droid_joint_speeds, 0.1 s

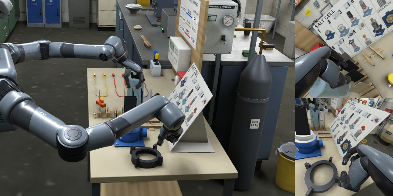R joints 45 63 -31 83 101 -69 -10, 640 -276 962, -21 30 -93, 82 57 0, 7, tips 17 30 107, 25 62 109, 6 44 75, -13 40 67. L joints 60 60 -51 97 62 -67 35, 686 196 1009, -1 1 -100, -97 25 1, 24, tips 17 -27 124, 25 -68 125, 6 -67 124, -13 -40 67. Torso joints 629. Camera 24 -1535 1744, 36 84 -39, 93 -37 6

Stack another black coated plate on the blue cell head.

[0.00, 0.00, 0.00, 0.00, 0.00, 0.00, 0.00, 0.93, 0.000, 0.000, 0.000, 0.000, 0.000, 0.000, 0.000, 0.000, 0.000, 0.000, 0.000, 0.000, -0.06, 0.00, -0.01, 0.03, -0.05, 0.05, 0.02, 0.76, -0.001, -0.011, -0.001, 0.000, 0.017, 0.001, 0.000, 0.017, -0.002, 0.000, 0.000, 0.000, -0.001]
